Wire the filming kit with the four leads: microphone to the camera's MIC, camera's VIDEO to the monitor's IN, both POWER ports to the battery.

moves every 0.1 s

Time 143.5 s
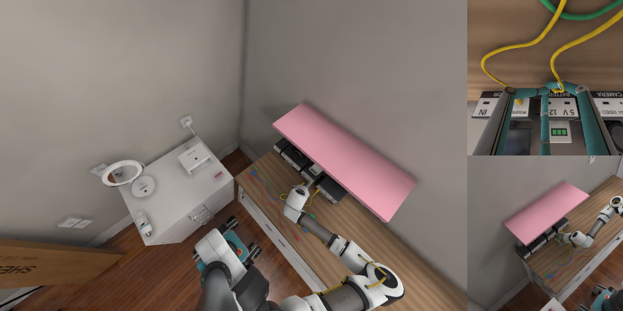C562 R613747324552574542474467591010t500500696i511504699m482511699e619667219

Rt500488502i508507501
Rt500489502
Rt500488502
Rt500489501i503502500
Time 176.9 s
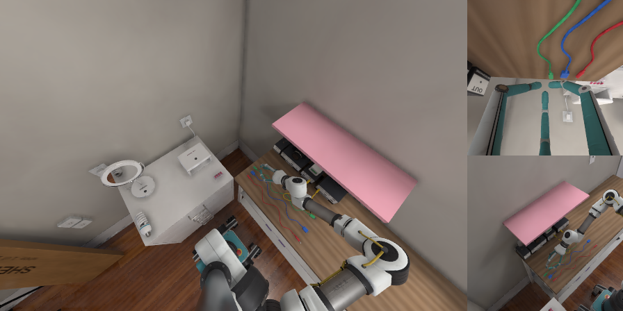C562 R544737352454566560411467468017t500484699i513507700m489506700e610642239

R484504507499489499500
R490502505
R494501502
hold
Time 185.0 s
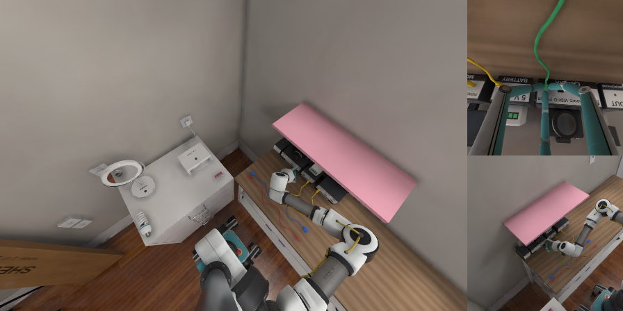C562 R598741350558567546466468588011t500490699i510509699m489506700e606658248

hold
hold
R503499501502502501500
R505499501504503503500
R505499501504503503500
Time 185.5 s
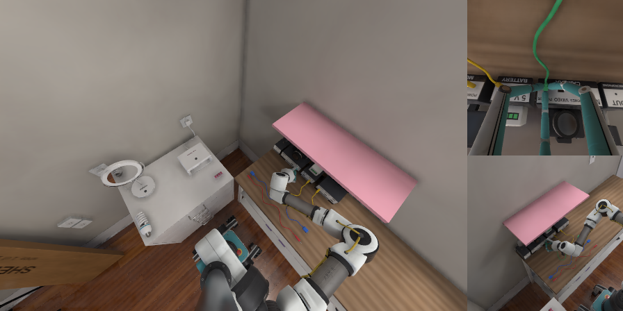C562 R599741350558567547468466588012t500490699i511508699m489506700e607658248

R504499501
hold
R502499502501501500500
hold
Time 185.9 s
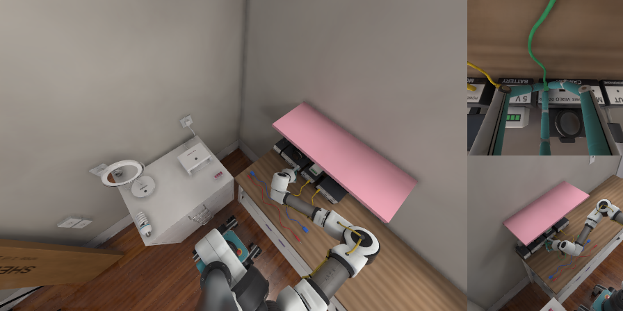C562 R599741350557567547470464588012t500490699i513506699m489506700e607659247

hold
R501499502t500525490i477488490m502499500
Rt500526489i476488489
Rt500524490i477486489
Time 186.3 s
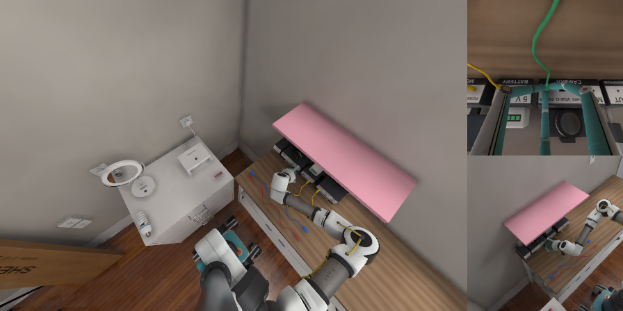C562 R599741350557567547470464588009t500496697i511512699m490506700e607659247

Rt500516494i479477489
Rt500513495
Rm501499499
Ri479476488
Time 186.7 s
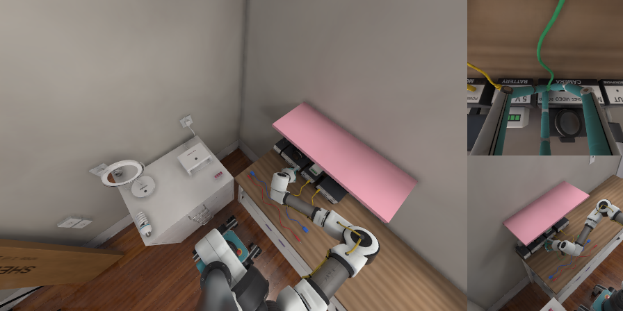C562 R599741350557567547470463588008t500497696i511513699m491506700e607659247

hold
hold
R504500500505502501500
R505501500510503502500e506509489
R506502499514504503500
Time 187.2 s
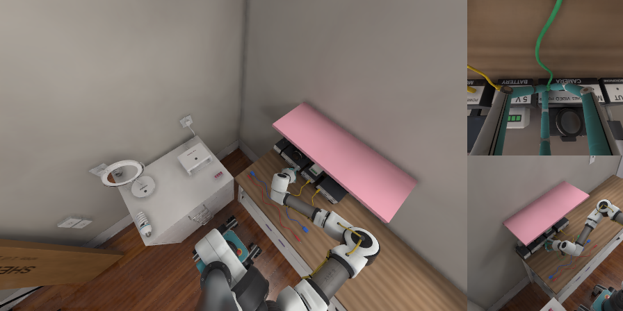C562 R599741350557566549472460587008t500497696i512512699m491505699e608660245

R507503499514505504500
R507502499511504503500
hold
hold
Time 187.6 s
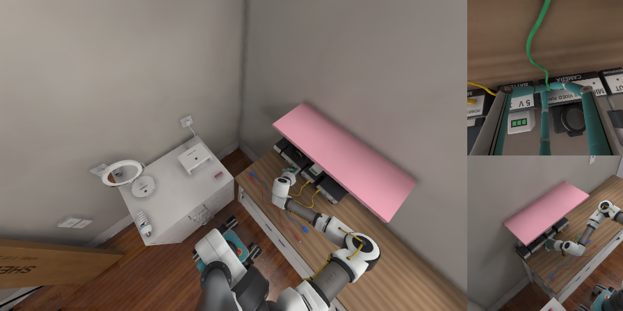C562 R600742349556562555477448582008t500496697i514510699m491505699e610665241

hold
hold
R505499503506503500500
R506499503511504502500
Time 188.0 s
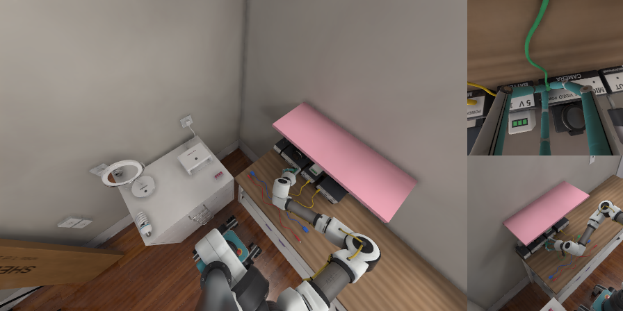C562 R600742349556561556477446581008t500496697i514510699m491505699e611665241

R507499503511504502500
hold
hold
hold
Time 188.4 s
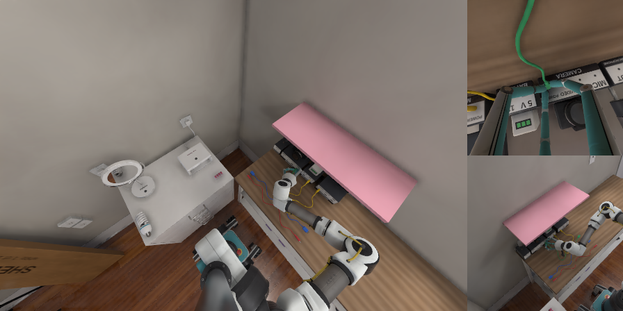C562 R601742350557557559481439577008t500497696i517507699m491505699e611669239

hold
hold
R499497503
R497496504
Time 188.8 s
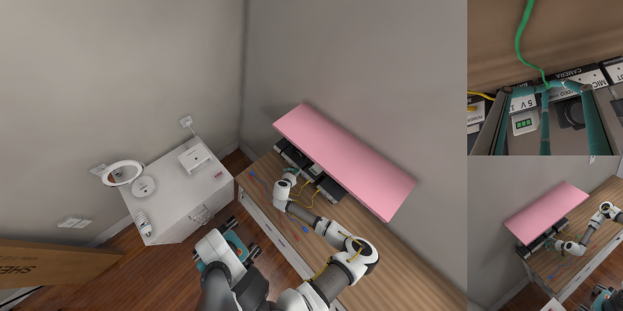C562 R601742350557557560481439577009t500497696i517507699m491505699e611669239

R497496505
hold
hold
hold
